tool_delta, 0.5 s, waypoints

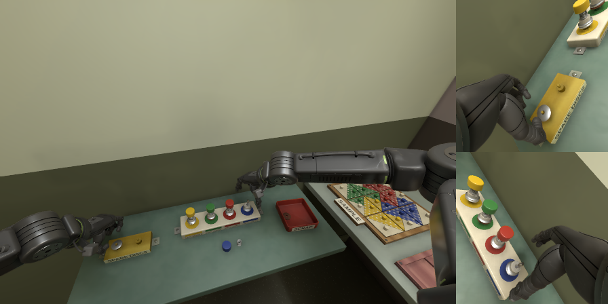R 68 461 414, 0 100 0, -62 0 79, 81, tips 13 -10 103, 19 88 104, 5 88 105, -8 34 56, -17 33 50. L -330 502 287, 0 100 0, -14 0 -99, 23, tips 13 -14 90, 14 -64 92, 5 -37 62, -8 -34 55, -18 -33 50. Base. Camera 1319, 0 56 83, 100 0 0

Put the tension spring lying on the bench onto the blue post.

R503498494500500500481t500516501i500489501m500489500r500500499l500500500 L500500500500500500501t500501500i500500500m500500499r500500500l500500500 B500500500
